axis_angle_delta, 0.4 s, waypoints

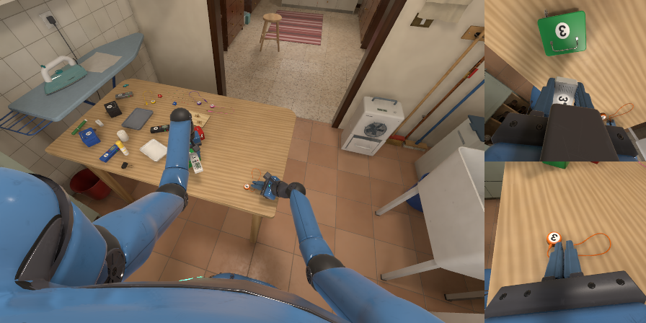R 566 68 26, 29 76 -59, 95 -17 25, 6. L 594 371 127, -2 -1 -100, 60 -80 0, 37. Base. Camera 101 17 863, 57 14 -81, 24 -97 0

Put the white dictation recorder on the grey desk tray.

right position: 0.0 0.0 0.0; gripper: 2.6
left position: 0.0 0.0 0.0; gripper: 2.7
base: 0.0 0.0 0.0
